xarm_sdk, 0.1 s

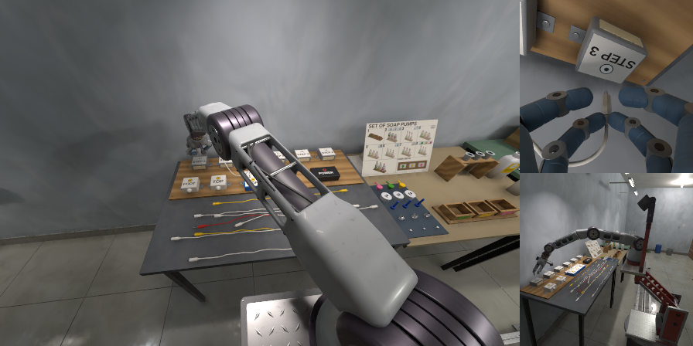R 1007 437 129, 44 25 -86, -47 88 2, 22, tips 18 -19 131, 18 19 130, -18 9 146, -18 -8 145. Base. Head -6 45. Camera 231 182 692, 71 -7 -70, -10 -100 0
arm.set_servo_cartesian([1007.0, 437.4, 128.6, 178.5, 30.2, -152.9])
arm.set_gripper_position(150)
arm.move_thumb(18.4, -19.2, 130.7)
arm.move_index(18.4, 19.0, 130.4)
arm.move_middle(-18.4, 8.8, 146.0)
arm.move_ring(-18.4, -8.5, 145.5)
base.move(0.0, 0.0, 0.0)
head.move(-5.7, 44.7)

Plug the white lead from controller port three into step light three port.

arm.set_servo_cartesian([1010.0, 436.0, 109.2, 178.8, 29.3, -151.2])
arm.set_gripper_position(151)
arm.move_thumb(18.4, -19.3, 130.8)
arm.move_index(18.4, 19.6, 130.5)
arm.move_middle(-18.4, -3.4, 140.2)
arm.move_ring(-18.4, 5.0, 138.8)
head.move(-5.8, 44.7)
